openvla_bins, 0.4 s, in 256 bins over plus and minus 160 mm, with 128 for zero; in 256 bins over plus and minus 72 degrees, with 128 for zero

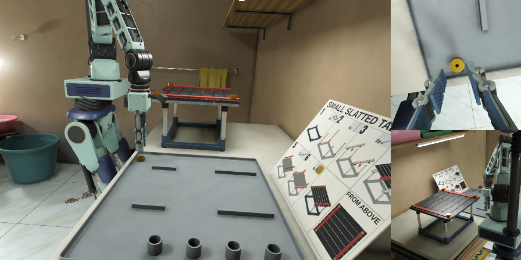R -192 45 846, -4 96 29, 3 29 -96, 36. Base. Camera 362, 5 -96 -28

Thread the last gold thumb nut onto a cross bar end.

126 155 134 127 127 128 66 128 128 128
